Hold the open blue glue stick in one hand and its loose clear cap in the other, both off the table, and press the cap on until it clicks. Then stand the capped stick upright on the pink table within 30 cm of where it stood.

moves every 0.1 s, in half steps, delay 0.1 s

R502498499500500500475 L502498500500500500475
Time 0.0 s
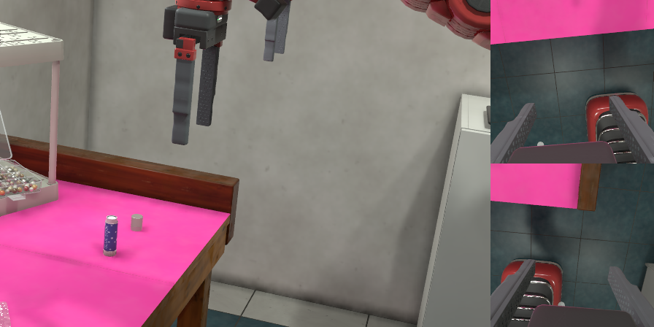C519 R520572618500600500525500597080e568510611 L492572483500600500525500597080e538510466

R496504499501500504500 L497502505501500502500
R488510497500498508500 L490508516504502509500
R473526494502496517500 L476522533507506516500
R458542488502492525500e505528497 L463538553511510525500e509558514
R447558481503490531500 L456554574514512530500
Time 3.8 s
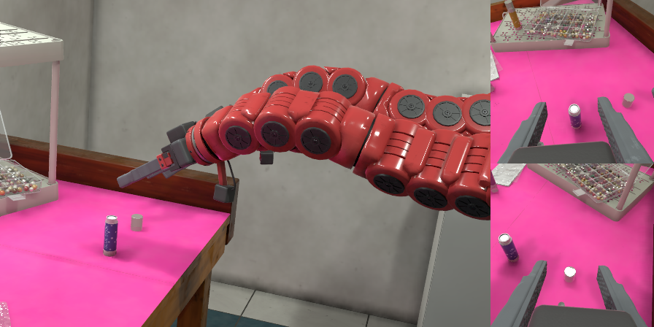C519 R477622594421562499498500600055e577584576 L467616559431557545554500584055e562582514

hold
R502496499
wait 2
R502500500 L502500499
R502512500e499514504 L502510499e495514497
R502528500e499532504 L502528499e495532497
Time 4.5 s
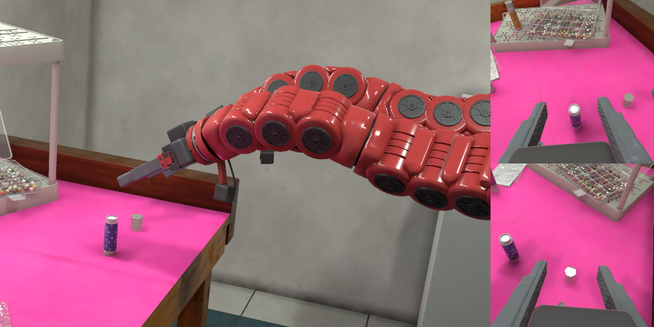C519 R477622594421562499498500600055e577584576 L467616559431557545554500584055e562582514

R502546499e499550504 L502546500e495550497
R500556498e499556504 L500556500e495556497
R502558499e501554506 L502556500e495554495
R502552499e501550506 L502552499e495552495
R502542500e499548504 L502544499e496550499
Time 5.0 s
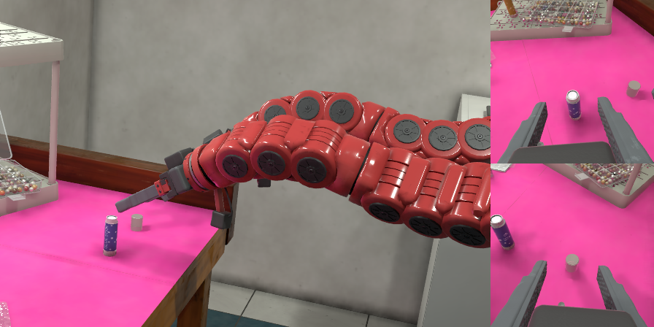C519 R477634593421562499498500600055e577594576 L467628559431557545554500584055e562592514

R500528498e498538501 L502528499e494538501
hold
L502500500
hold
hold
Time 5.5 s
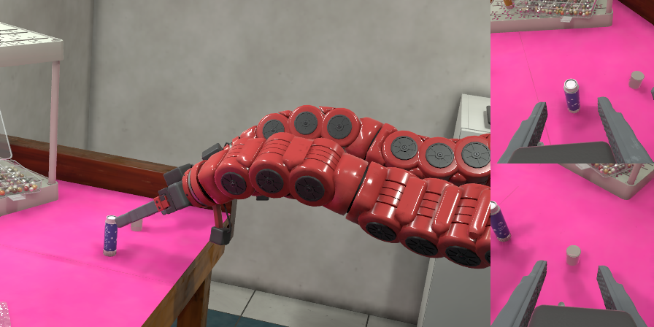C519 R477639593421562499498500600055e577601576 L467633559431557545554500584055e562599514

R502498500
hold
R498500500 L498500501
R492504498 L492508506
R480514499 L483522512
R467524499 L473540518
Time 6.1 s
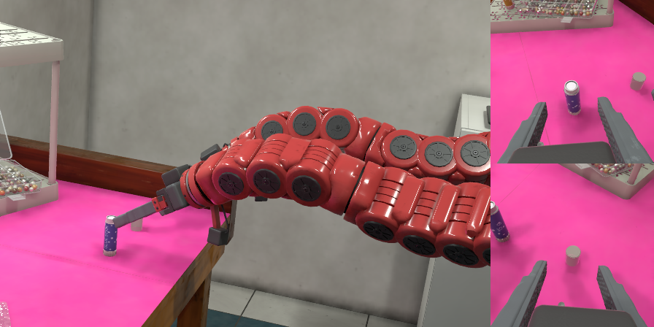C519 R476640593421562499498500600055e577601577 L466634560431557545554500584055e561599513

R461532499 L466546523
R463532500 L466546521500502500500
R470528497 L473538518
R477520501 L479530512
R484512500500500502500 L484522509
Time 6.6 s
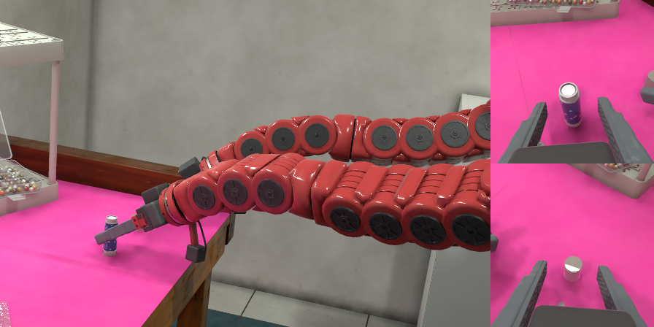C519 R466647593421562499498500600055e570598586 L458644565431557545555501584055e549597510

R491510502 L488512506
R496504501 L497508503500500498500
hold
hold
hold
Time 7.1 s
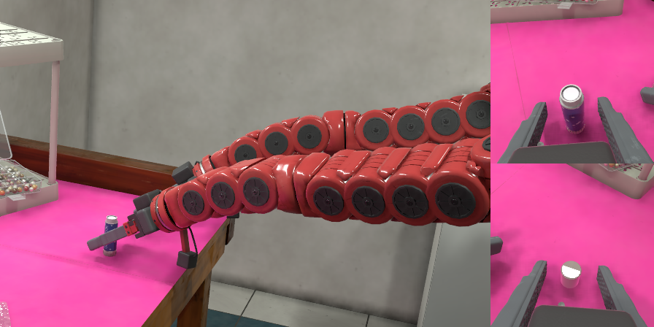C519 R464649594421561499498500600055e567594590 L455647566431557545555500584055e543592510

R502498499500500500460 L504498499500500500460
R502498499500500500460 L504498499500500500460
R502498499500500500460 L502498499500500500460
R502496499500500500461 L502496500500500500460
L502496500500500500468
L504498499
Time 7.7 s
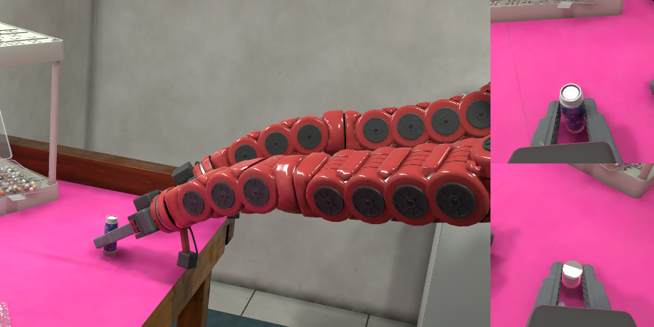C519 R464649594421561499498500600021e567594590 L455647566431557545555500584021e543592510

L504498499
hold
hold
R502498499
hold
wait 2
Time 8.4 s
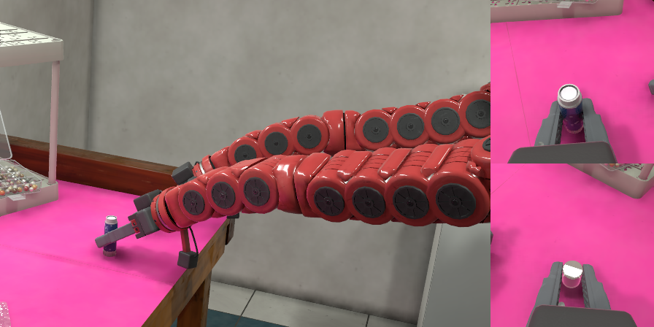C519 R464649594421561499498500600020e567594590 L456647566431557545555500584020e543593510

hold
hold
L504498499
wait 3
R503484497500496500500 L503492503500504500500
R502468492500492500500 L504488501500508500500e472458489
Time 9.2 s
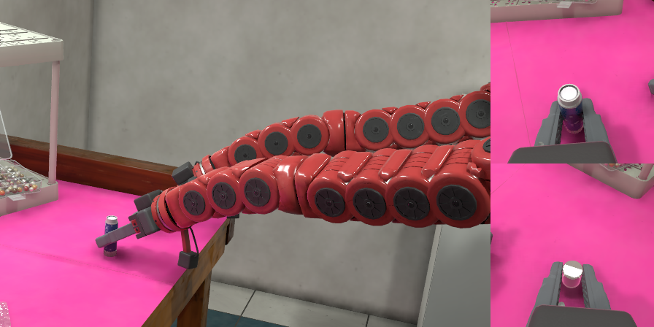C519 R464649594421561499498500600020e567594590 L456647566431557545555500584020e544593510

R501442488500484500500 L506478499500514500500e472456479
R501420480500478500500 L506466499500520500500e483482476
R506404475500472500500 L515462508498524500500
R510402467500470500500 L523462518500528500500
R510408459500470500500 L528472523502528500500
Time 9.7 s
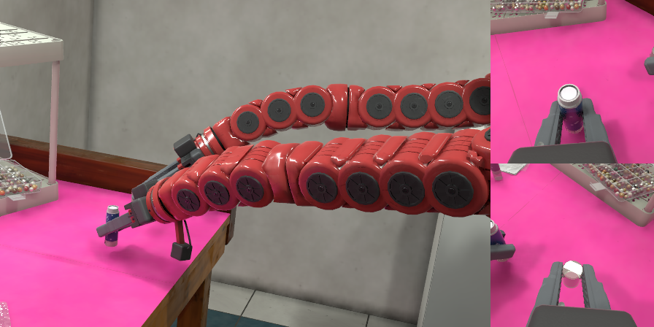C519 R464634590422561488484499599020e567585595 L457642567438558553565501576020e540587506

R507420454500472500500 L526474522502524500500
R502434445498476500500 L524482520502520500500
R501452441498480500500 L523484518502518500500
R499470442500484500500 L519484515500514500500
R500486449500488500500 L516484512500510500500
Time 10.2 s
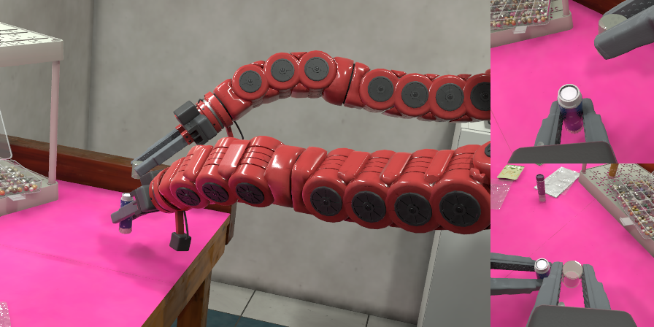C519 R465619579426561473466500594020e566577595 L462638572449557564578500563020e541591505

R501498459500492500500 L514488509500506500500
R503506468 L511492507500504500500
R505508481 L507494504
R505506489 L506494501
R503504497 L506496501
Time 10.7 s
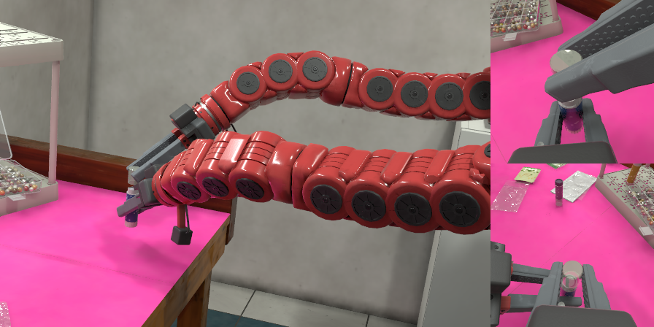C519 R464619571427561470461500592020e565576592 L464636574451557566580500560020e541590505

hold
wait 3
R504498499
R504502499
R504504501
R502506500
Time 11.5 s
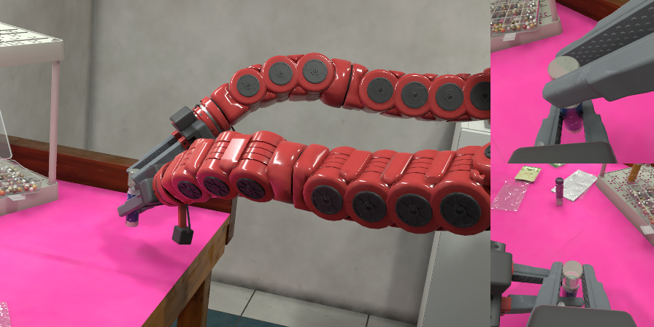C519 R465620571427561470461500592020e565577591 L464636574451558566580500560020e541590505

R502508499
R502510499
R502514499
R502516499
R502516499 L502496499
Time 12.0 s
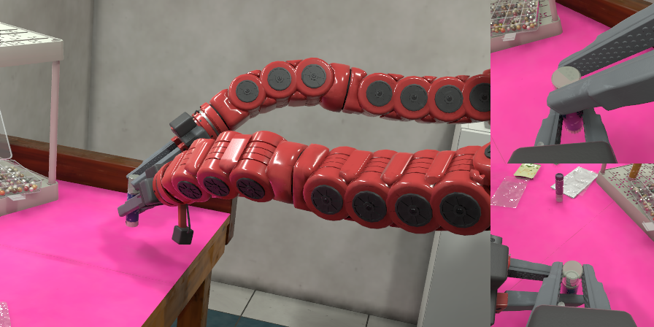C519 R464623571427561470461500592020e565579591 L464636574451558565580500560020e541590505

R504516499
R504514499
R502512499
hold
hold
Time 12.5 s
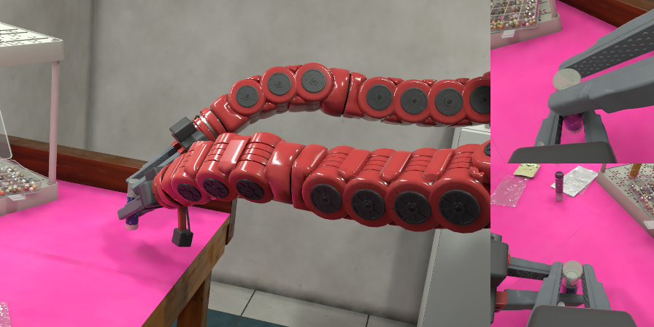C519 R464625571427561469461500592020e565580591 L464638574451558565580500560020e541590506

R502502499
R504494499
R502490499
R502488499
R502490499
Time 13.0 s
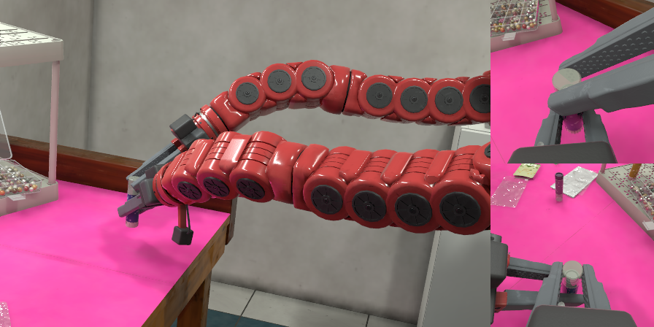C519 R465623571427561470461500592020e565579591 L464636574451557566580500560020e541590505

hold
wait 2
R502496499500500500526
hold
hold
R504496501
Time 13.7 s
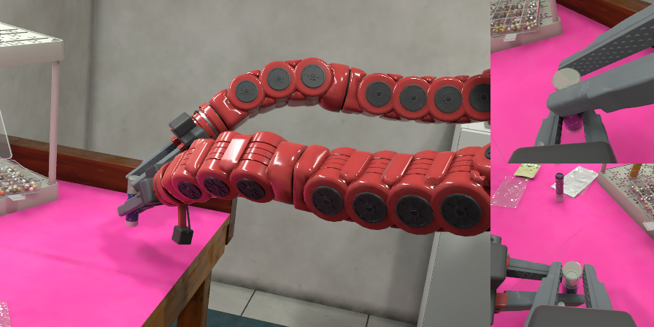C519 R464623571427562469461500592030e565579591 L464636574451557566580500560020e542590505

hold
hold
R506494499e499492506
R514488503
R527476508 L504502499
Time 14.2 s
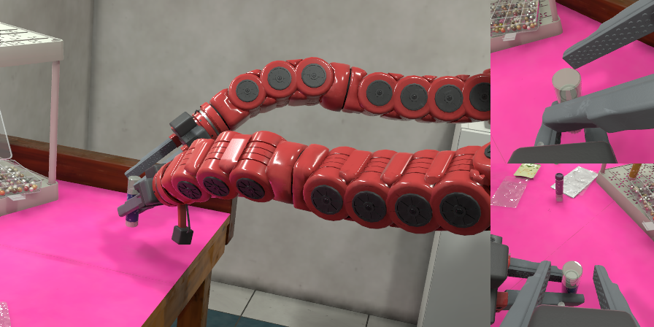C519 R465623572427562470461500592046e565578592 L464636574451558566580500560020e541590505

R541464516500498502500e534518496 L504512499
R549454526e532536477 L504522499
R555458539e524544469 L503534497
R552468549e514538476 L502538499
R547478552500500498500e509524496 L502538499
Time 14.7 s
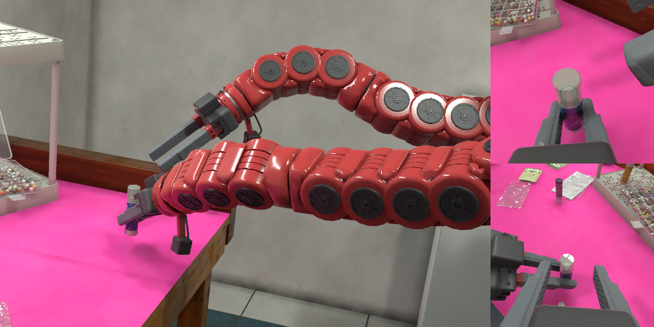C519 R475614578427561469461500592046e572583588 L464641574451557566580500560020e540590505

R536480547 L504530501
R527484535 L504520499
R518488521 L504510499
hold
hold
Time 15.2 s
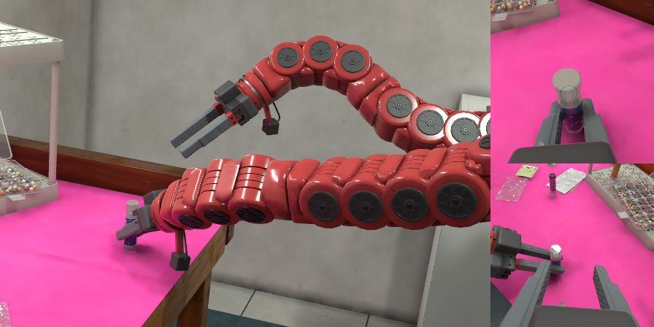C519 R482610587427561469461500592046e574586588 L464647574451557566580500560020e540594507

hold
L504498499500500500536
hold
hold
L504496499
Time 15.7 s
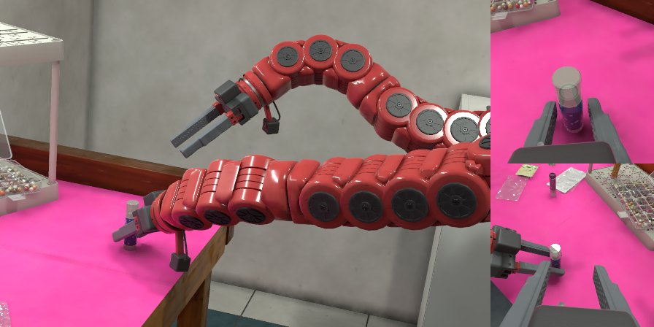C519 R482611587427561469461500592046e574586589 L464648574451557566580500560041e540594507

R502496499
hold
L505494495
L513488489
L522480476e522514476
L533466465500502500500e533518471
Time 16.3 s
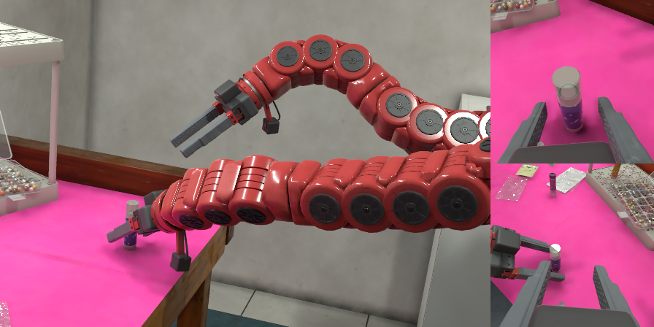C519 R482611587427561469461500592046e574585589 L465647574451558565580500560056e541595506

L535450455e550524479
L538446449
L541448448502500500500
L536456451
R502496500 L529466462
